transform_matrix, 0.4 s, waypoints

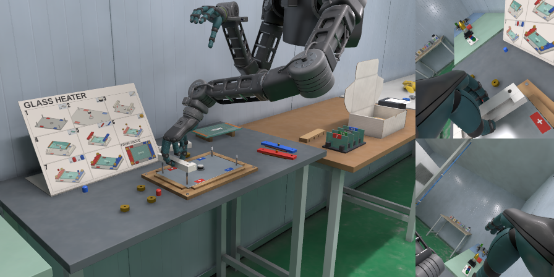R 419 41 449, 46 54 -70, 44 54 71, 96, tips 15 -12 123, 21 106 124, 4 106 125, -13 107 122. L 560 229 81, -1 0 -100, -87 -49 0, 29, tips 16 -24 124, 24 -68 125, 7 -68 126, -10 -43 56. Base. Camera 746 1420 546, -22 -92 -31, -97 24 0
right matrix: -0.768 0.444 0.461 0.419 0.640 0.545 0.542 0.041 -0.011 0.712 -0.702 0.449; gripper: 0.096; thumb: 0.015 -0.012 0.123; index: 0.021 0.106 0.124; middle: 0.004 0.106 0.125; ring: -0.013 0.107 0.122
left matrix: 0.492 -0.871 -0.006 0.560 -0.871 -0.492 0.004 0.229 -0.006 0.003 -1.000 0.081; gripper: 0.029; thumb: 0.016 -0.024 0.124; index: 0.024 -0.068 0.125; middle: 0.007 -0.068 0.126; ring: -0.010 -0.043 0.056
base: 0.000 0.000 0.000

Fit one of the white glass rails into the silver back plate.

right matrix: -0.768 0.444 0.461 0.420 0.640 0.545 0.542 0.041 -0.011 0.712 -0.703 0.449
left matrix: 0.500 -0.866 -0.014 0.563 -0.866 -0.500 0.005 0.227 -0.012 0.009 -1.000 0.073; gripper: 0.014; thumb: 0.018 -0.046 0.118; index: 0.023 -0.058 0.122; middle: 0.006 -0.056 0.122
